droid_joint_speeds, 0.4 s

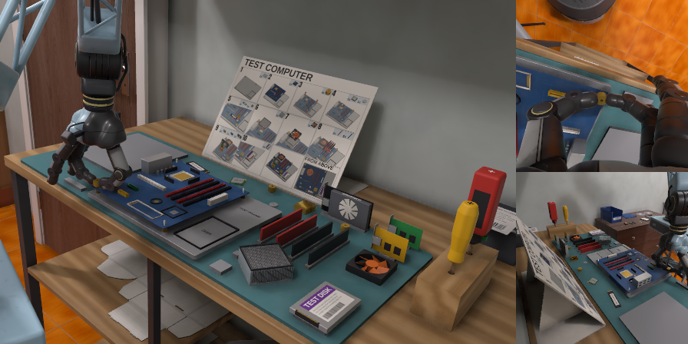R joints -8 27 45 125 -26 36 -51, 410 383 41, -4 7 -100, -51 86 8, 10, tips 0 -18 157, 30 95 176, 0 15 159, -30 94 176. Torso joints 463. Base. Camera 79 -598 514, 57 72 -39, 80 -59 8

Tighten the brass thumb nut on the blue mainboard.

[0.08, 0.04, 0.10, -0.02, -0.06, 0.06, -0.29, 0.94, 0.000, -0.043, 0.023, 0.000, 0.000, 0.000, 0.000, 0.066, 0.043, 0.000, 0.000, 0.000, 0.000, 0.000, 0.000, 0.000]
